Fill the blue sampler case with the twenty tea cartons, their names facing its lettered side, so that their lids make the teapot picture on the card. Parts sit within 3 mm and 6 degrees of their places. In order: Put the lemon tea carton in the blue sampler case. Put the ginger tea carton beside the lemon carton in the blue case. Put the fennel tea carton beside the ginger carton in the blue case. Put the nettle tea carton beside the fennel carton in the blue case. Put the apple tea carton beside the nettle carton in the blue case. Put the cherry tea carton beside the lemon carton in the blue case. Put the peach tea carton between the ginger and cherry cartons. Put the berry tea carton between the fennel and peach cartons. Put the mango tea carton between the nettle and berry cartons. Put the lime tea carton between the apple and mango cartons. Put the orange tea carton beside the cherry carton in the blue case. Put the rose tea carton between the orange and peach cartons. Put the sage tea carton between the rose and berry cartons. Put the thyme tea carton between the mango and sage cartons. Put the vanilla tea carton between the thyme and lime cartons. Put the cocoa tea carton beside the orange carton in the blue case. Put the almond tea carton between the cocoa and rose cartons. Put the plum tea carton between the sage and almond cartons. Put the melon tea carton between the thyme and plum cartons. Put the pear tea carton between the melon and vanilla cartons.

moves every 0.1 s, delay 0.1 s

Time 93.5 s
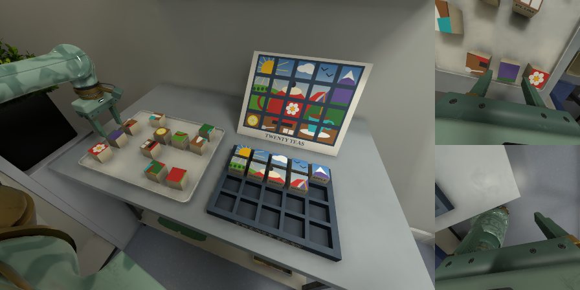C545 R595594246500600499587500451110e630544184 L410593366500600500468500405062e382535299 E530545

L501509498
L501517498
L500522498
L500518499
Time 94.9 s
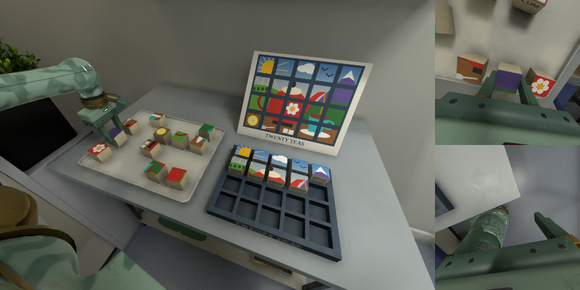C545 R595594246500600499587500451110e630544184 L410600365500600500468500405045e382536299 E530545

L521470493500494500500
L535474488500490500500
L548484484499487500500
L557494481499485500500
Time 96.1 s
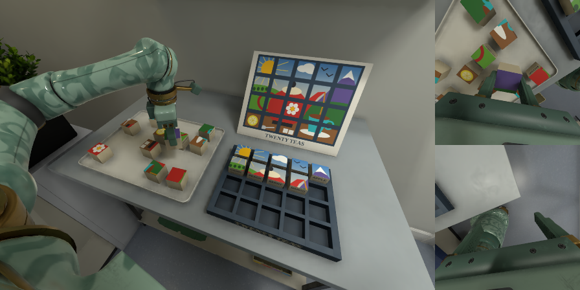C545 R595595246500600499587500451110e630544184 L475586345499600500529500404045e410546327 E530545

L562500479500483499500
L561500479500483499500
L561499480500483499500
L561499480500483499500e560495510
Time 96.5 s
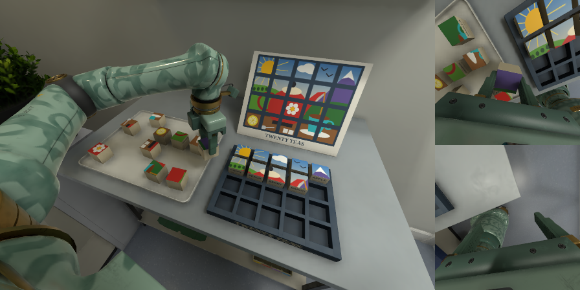C545 R595595246500600499587500451110e630544184 L499586337499600500550501413045e428544334 E530545

L561500480500483499500e561496504
L561500479500483499500e560495499
L561500479500483499500e560494494
L562500480500483499500e559494489
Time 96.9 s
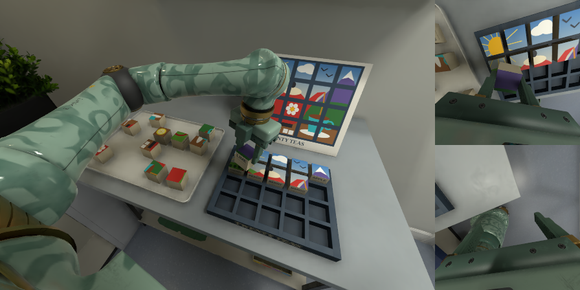C545 R595595246500600499587500451110e630544184 L529586327499600500572501431045e462540336 E530545

L562499480500483498500e559494483
L561499480501483498500e557495478
L559500481501484498500
L555501482500485498500
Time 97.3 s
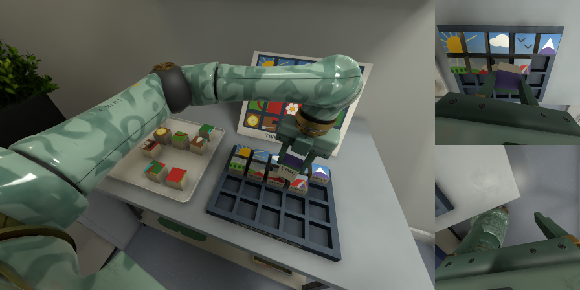C545 R595595246500600499587500451110e630544184 L556586319499600500587501452045e488537327 E530545

L541503487500489499500
L527505491500492499500
L514507496
L504508500
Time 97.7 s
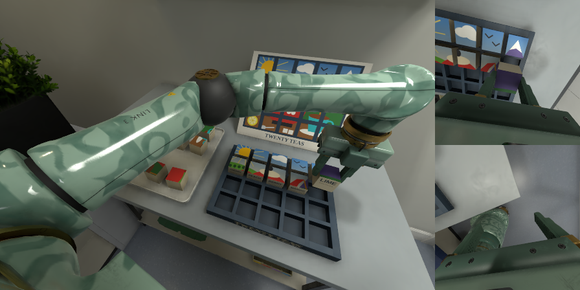C545 R595594246500600499587500451110e630544184 L572587313499600500594501465045e501537317 E530545

L500506501
L500503501
L500501500
hold
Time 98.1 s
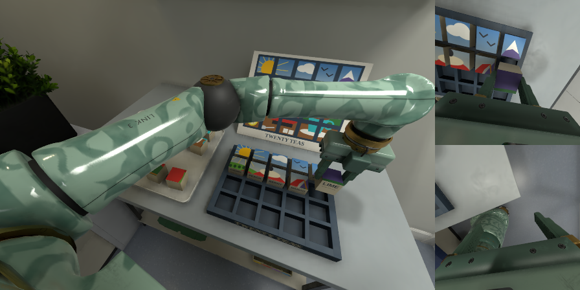C545 R595594246500600499587500451110e630544184 L573589313500600500594500465045e501538317 E530545

hold
L499506500
L500512500500499500500
L500515500
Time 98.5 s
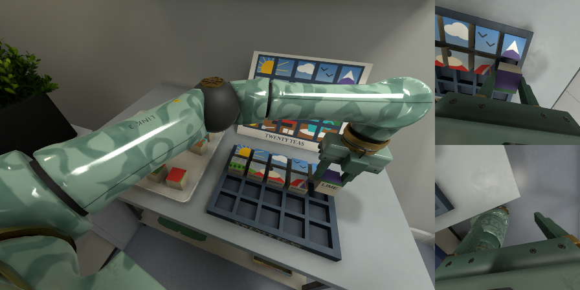C545 R595595246500600499587500451110e630544184 L573592314500600500594500466045e501540317 E530545

L500515499
L500514499
L500512499
L500510500
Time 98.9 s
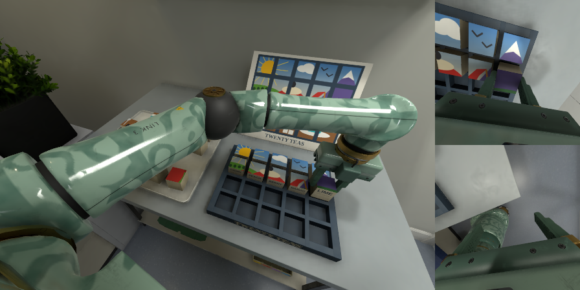C545 R595594246500600499587500451110e630544184 L573599313499600500594500466045e501544317 E530545

L500510499
L500509499
L500506500500500499510
L500503500500500499504
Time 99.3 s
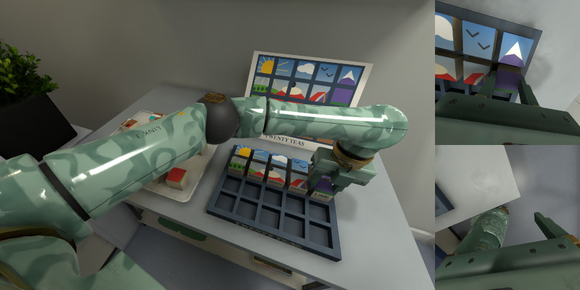C545 R595594246500600499587500451110e630544184 L573602313500600500594500466045e501546317 E530545

hold
hold
hold
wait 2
L500491499
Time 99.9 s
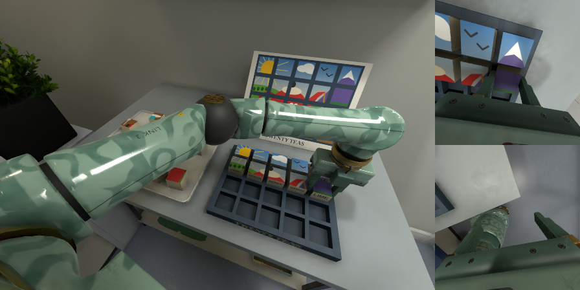C545 R595595246500600499587500451110e630544184 L573603314500600500594500466049e500547317 E530545

L499482499
L497474501
L494470503500500500513
L482476509
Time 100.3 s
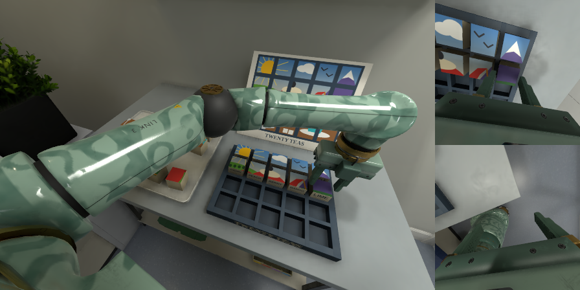C545 R595595246500600499587500451110e630544184 L572593314501600500594499466053e499540319 E530545

L468486516
L454494523500501501500
L445498526e448502529
L442500528500501501500e445505525
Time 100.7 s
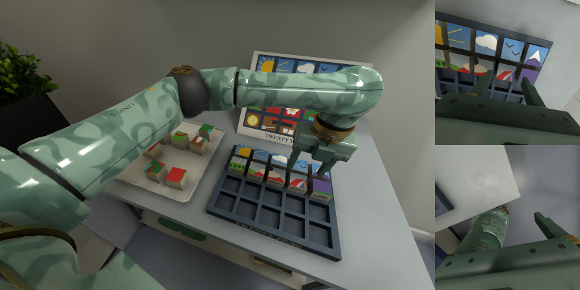C545 R595595246500600499587500451110e630544183 L554589323501600501594500465062e481539330 E530545

L441500529
L441500528499501501500
L441501528499501501500
L441501528499501501500
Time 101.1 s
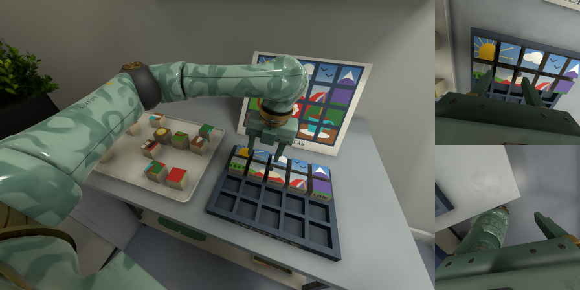C545 R595595246500600499587500451110e630544183 L528589335501600500593500464062e456540337 E530545

L441500529500501501500e444506500
L441500529500501501500
L441501528500501501500
L441502528500501501500
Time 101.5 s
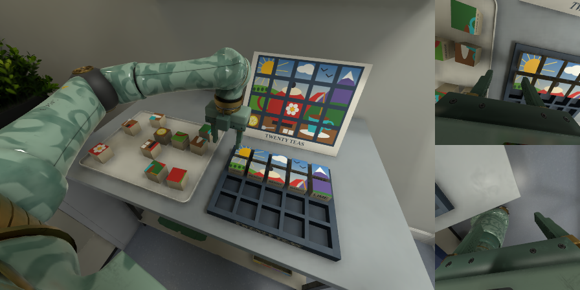C545 R595595246500600499587500451110e630544184 L503589348501600501593500462062e431542335 E530545

L441503529499501501500
L442505528
L445507526500501501500
L456507521
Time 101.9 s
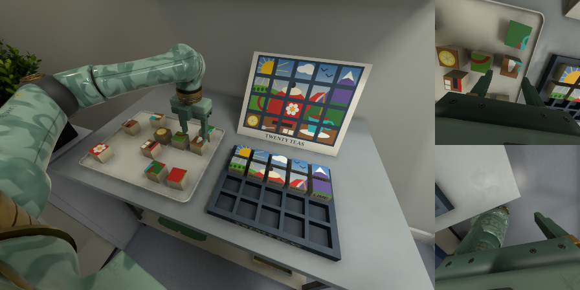C545 R595595246500600499587500451110e630544184 L478592360500600500592500461062e413543328 E530545

L469507515501501500500
L483505508
L493502503
hold
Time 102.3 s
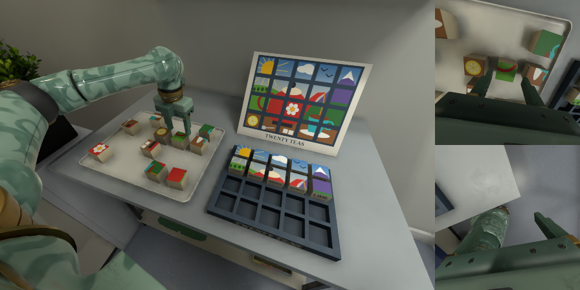C545 R595595246500600499587500451110e630544184 L469594364501600500592500460062e407544325 E530545

hold
hold
L500500499
hold
L501501499
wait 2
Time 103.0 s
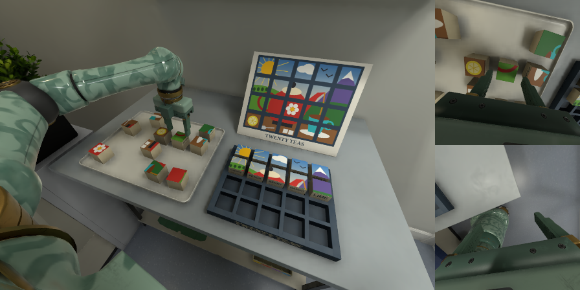C545 R595595246500600499587500451110e630544184 L469594364500600500592500460062e408544325 E530545

hold
L499503500
L499509500
L499517500
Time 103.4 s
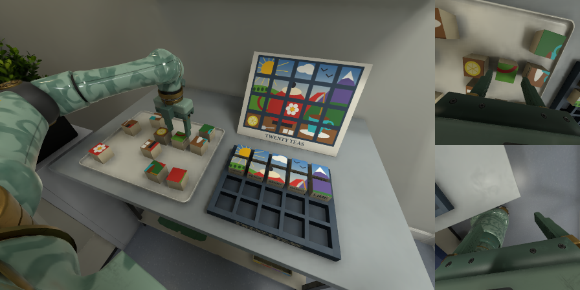C545 R595595246500600499587500451110e630544184 L469596364500600500592500460062e407544325 E530545

L499522500
L500518500
L500511500500500500478
hold
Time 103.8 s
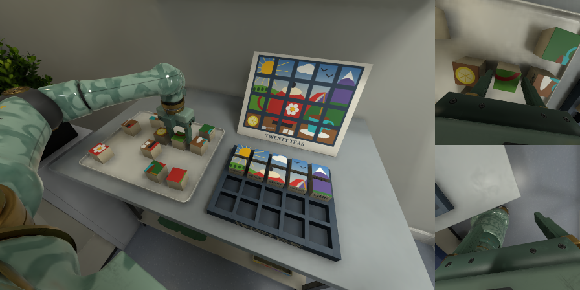C545 R595595246500600499587500451110e630544184 L469604364500600500592500460060e408548325 E530545

hold
hold
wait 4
L499498500
hold
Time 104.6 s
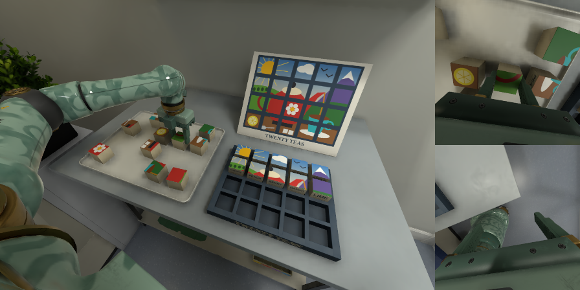C545 R595595246500600499587500451110e630544184 L469604364500600500592500460044e408548325 E530545

hold
hold
L500492500
L500483499500501500500
L502474497500502500500
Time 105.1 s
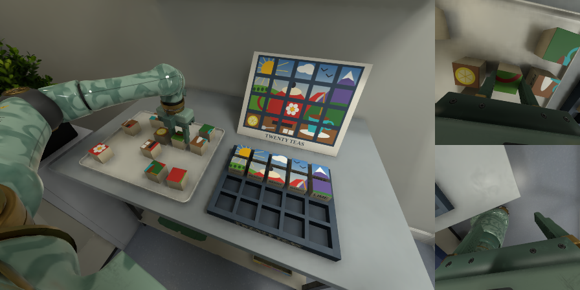C545 R595595246500600499587500451110e630544184 L469602364500600500591500460044e407547325 E530545

L505469495500505500500
L514469486500513500500
L523474476499522500500
L531484468499530501500
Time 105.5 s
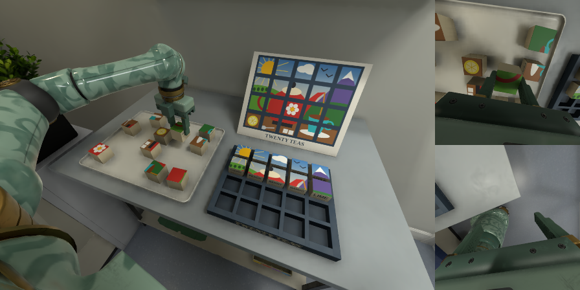C545 R595595246500600499587500451110e630544184 L473589360501600501585500447044e410542327 E530545

L538494462500536501500
L540499460500539500500
L540499459499539499500
L540499459499538500500e535509512
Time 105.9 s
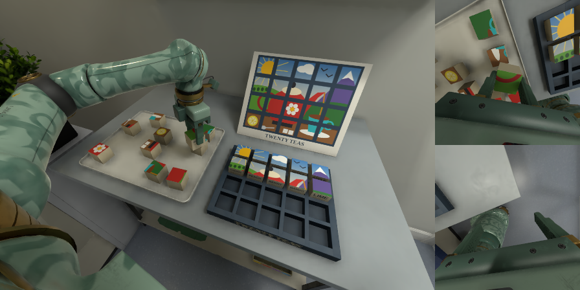C545 R595595246500600499587500451110e630544184 L487586346500600501551501414044e418543331 E530545

L540500459499538500500
L538501461499537500500
L535501464500534499500
L527502472500526499500
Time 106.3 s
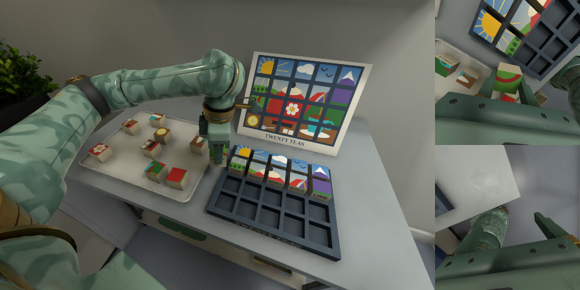C545 R595595246500600499587500451110e630544184 L507587327499600500488500401044e439547336 E530545

L517505482500517499500
L508507491500509500500
L502507497
L500505499
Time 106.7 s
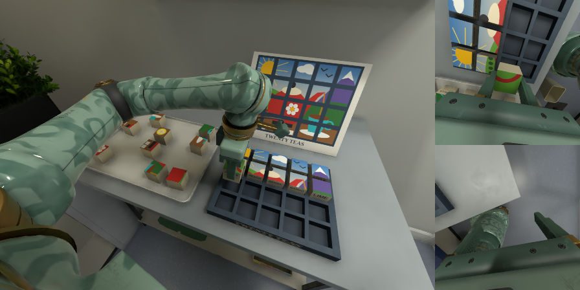C545 R595595246500600499587500451110e630544184 L514589320500600501466500406044e445549337 E530545

L500503500
hold
hold
hold
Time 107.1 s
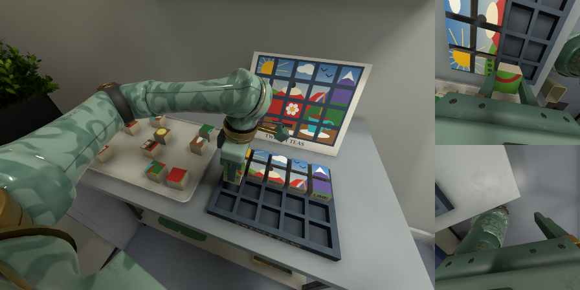C545 R595595246500600499587500451110e630544184 L514590320500600500466500406044e445550336 E530545

L499506500
L499513500e498515498
L499516500
L500517500
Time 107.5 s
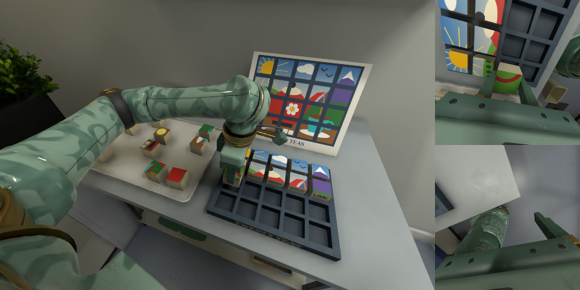C545 R595595246500600499587500451110e630544184 L514594320500600500466500406044e445553336 E530545

L500515499
L500512499
L500510499
L499510499
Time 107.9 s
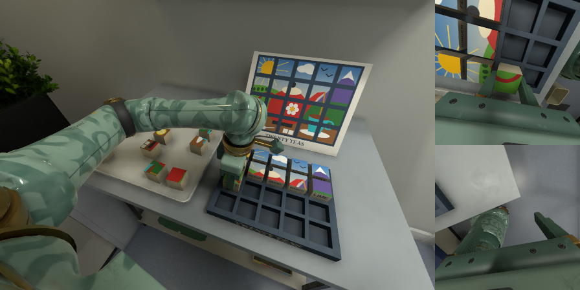C545 R595595246500600499587500451110e630544184 L514601320499600500466500406044e444559334 E530545

L499509499
L500507500500500499510
L500503500500500499504
L499500500500500500500
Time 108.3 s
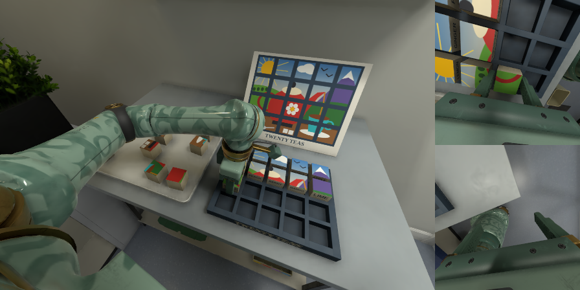C545 R595595246500600499587500451110e630544184 L514604320500600500466501406048e444562334 E530545

hold
L500500500
hold
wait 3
L500490500
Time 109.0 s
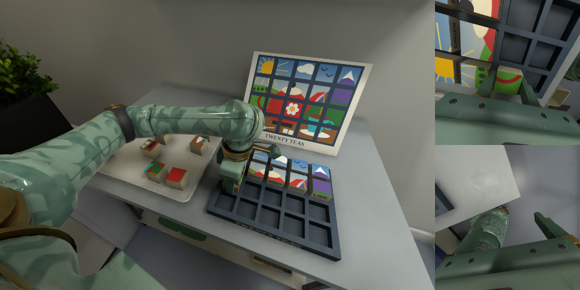C545 R595595246500600499587500451110e630544184 L514604320500600500466500406048e444562334 E530545

L499481500
L497473500
L494469500500499500514
L482475501e484483502
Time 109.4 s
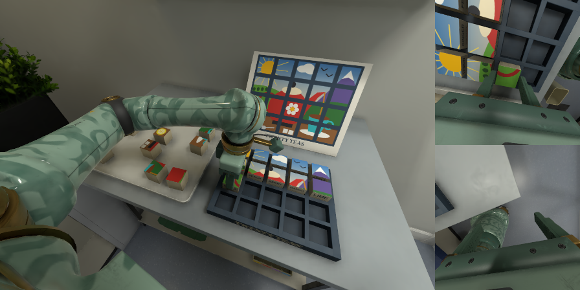C545 R595595246500600499587500451110e630544184 L513595320500600500466500406053e443553336 E530545

L468485503500498500500e469491498
L455495504500497500500e454495493
L447501505499496501500e444498487
L444505505499496501500
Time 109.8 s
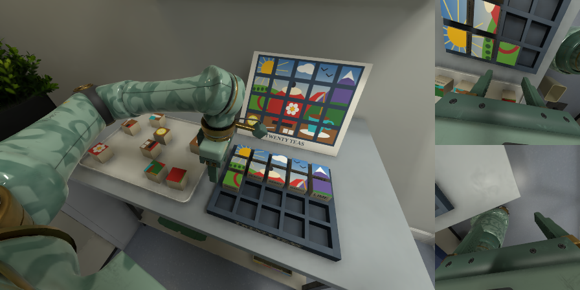C545 R595595246500600499587500451110e630544183 L497590321501600501470501405062e424550332 E530545

L446507505500496500500
L456507503500497501500
L468507502500498501500
L483506502
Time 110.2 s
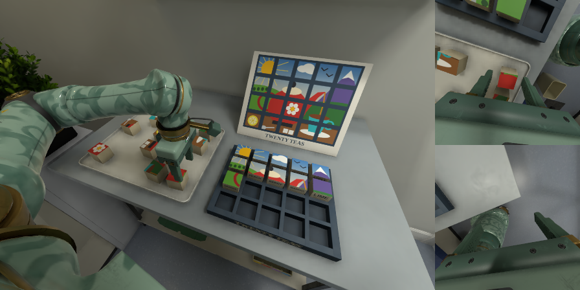C545 R595595246500600499587500451110e630544184 L477592323501600500475500403062e404549322 E530545

L494503501
L498501500
hold
hold
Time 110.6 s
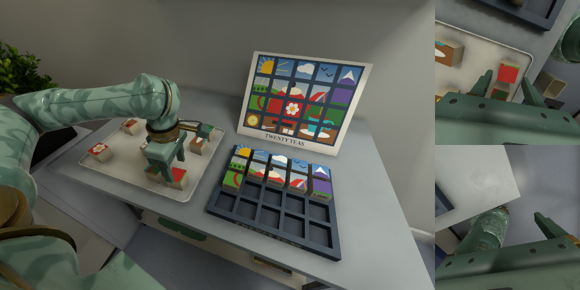C545 R595595246500600499587500451110e630544184 L473594323500600500475500403062e402549321 E530545

hold
L499504499
L498509499500501500500
L498517499
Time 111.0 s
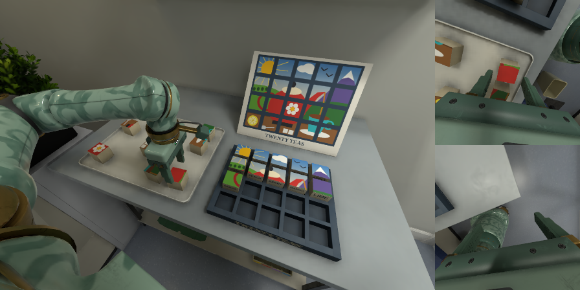C545 R595595246500600499587500451110e630544184 L473596323500600500475500403062e401549320 E530545

L499522499
L500517499
L500510500500500500478
hold
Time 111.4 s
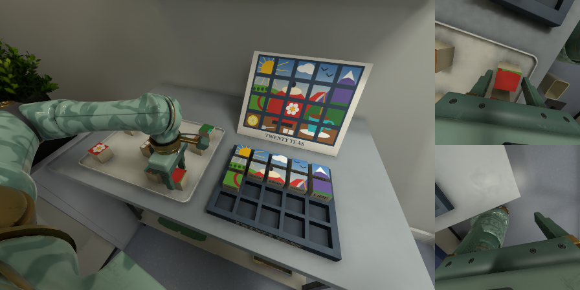C545 R595595246500600499587500451110e630544184 L473603323500600500474500403046e401553319 E530545

hold
hold
L500492499
L500484499
L501475500500502500500
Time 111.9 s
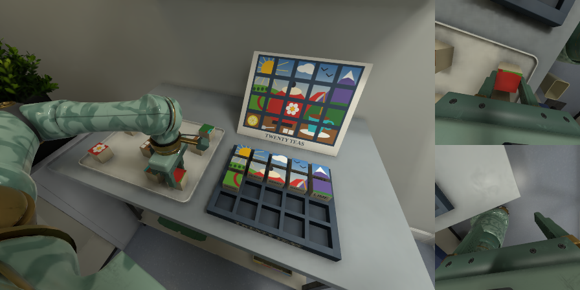C545 R595595246500600499587500451110e630544184 L473601323500600500474500403045e401551320 E530545

L503469500500506500500
L508470498500514500500
L514475497500524500500
L519485497500533500500
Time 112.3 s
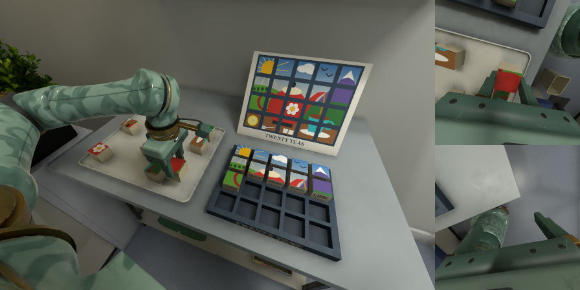C545 R595595246500600499587500451110e630544184 L476589322500600500459500409045e406547324 E530545

L523494497500539500500
L524499496500541500500e530514513
L524499496500541500500e530515512
L524500495500541500500e528508511
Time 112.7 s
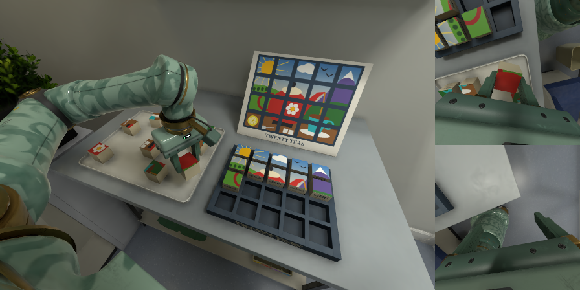C545 R595595246500600499587500451110e630544184 L484586321500600500419500441045e415551329 E530545

L524500496500541499500e526501509
L524499496500541499500e527501507
L524499495500542499500e526501507
L524500496500542499500e525498506
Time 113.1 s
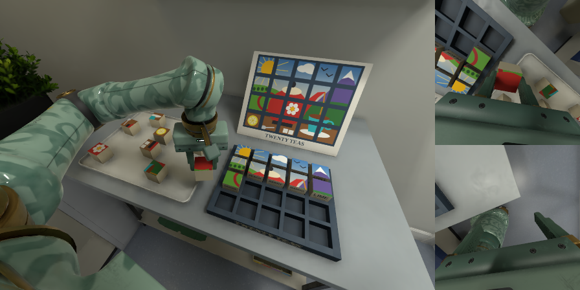C545 R595595246500600499587500451110e630544184 L496586319500600500400500509045e430553334 E530545

L524500496500541499500e525500505
L524499495500541499500e526501504
L524499496500542499500e527501502
L524499496500542500500e525500502
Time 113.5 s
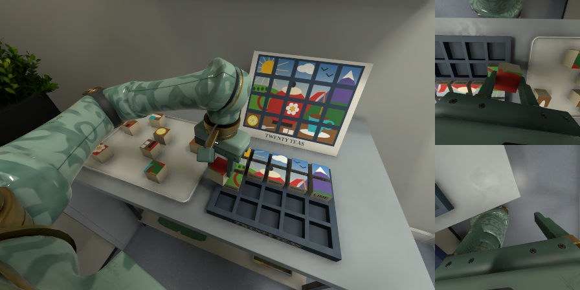C545 R595594246500600499587500451110e630544184 L506586318500600500420500560045e439552336 E530545

L524500496500541499500e525500501
L524500496500541499500e524500500
L523499496500542499500e525502498
L522499496500540499500e523502498
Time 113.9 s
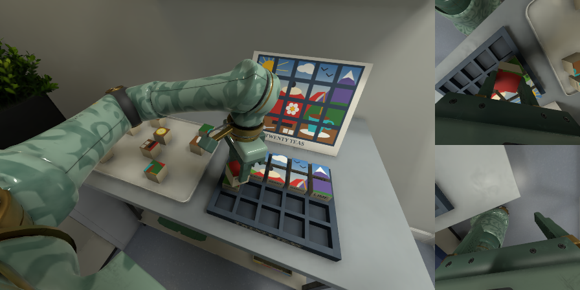C545 R595595246500600499587500451110e630544184 L518586316499600500480500598045e453552336 E530545

L521501496500537499500e521502498
L516503497500529499500e515502498
L510505498500519500500
L505506499500509500500
